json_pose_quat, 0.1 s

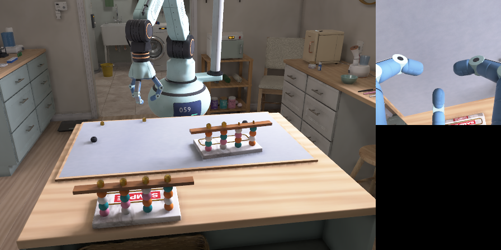R 432 -271 145, 1 0 -100, 87 50 1, 44, tips 0 -30 132, 26 15 133, -26 15 132. Base. Camera 1562 -448 516, -88 27 -38, 30 95 -1
{"arm": {"position": [0.432, -0.271, 0.145], "rotation": [0.005, 0.499, 0.866, 0.002], "gripper": 0.044, "thumb": [0.000, -0.030, 0.132], "index": [0.026, 0.015, 0.133], "middle": [-0.026, 0.015, 0.132]}, "base": [0.000, 0.000, 0.000]}

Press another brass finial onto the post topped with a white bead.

{"arm": {"position": [0.392, -0.307, 0.144], "rotation": [0.003, 0.533, 0.846, -0.002], "thumb": [0.000, -0.031, 0.132], "index": [0.026, 0.015, 0.132], "middle": [-0.026, 0.016, 0.132]}}
